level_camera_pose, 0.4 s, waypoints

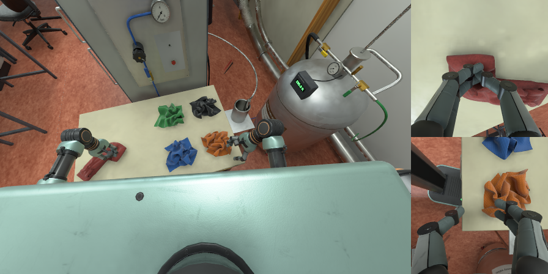R 138 668 220, -42 90 -7, -32 -7 95, 55, tips 0 -36 145, 12 35 147, -12 36 147. L -506 743 226, 0 100 0, -47 0 -88, 0, tips 0 0 145, 12 -1 146, -12 -2 146. Base. Head -4 66. Camera 1560, 0 91 41, 100 0 0
R534667305458590493468493595055t500500500i500500500m500500500 L373686306500600500453500412000t500500500i500500500m500500500 B500500500 E500500

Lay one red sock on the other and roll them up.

Ri500501501m500499500 L373686307500600500453500412000t500486489i500511493m500510493
